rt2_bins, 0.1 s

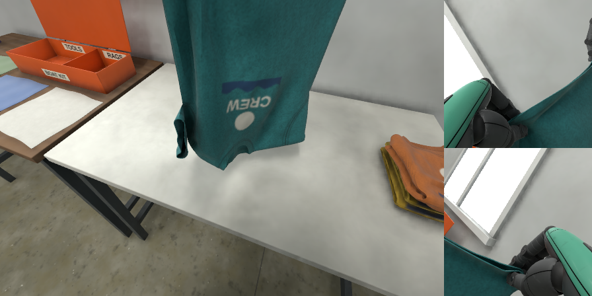R 541 -234 447, 60 37 -71, 67 25 70, 0, tips 16 39 125, 22 53 126, 4 48 126, -13 47 121, -27 49 110. L 467 6 447, 62 -33 -71, -69 21 -69, 0, tips 13 -41 125, 17 -53 126, 3 -49 126, -13 -47 122, -28 -49 109. Base. Head -4 36. Camera 174 -6 423, 67 -5 -74, -7 -100 1

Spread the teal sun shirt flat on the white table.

0 134 130 123 127 129 128 255 128 128 128 128 128 128 128 128 128 128 128 128 128 128 128 135 130 124 128 130 130 255 128 128 128 128 128 128 128 128 128 128 128 128 128 128 128 128 128 128 128 128
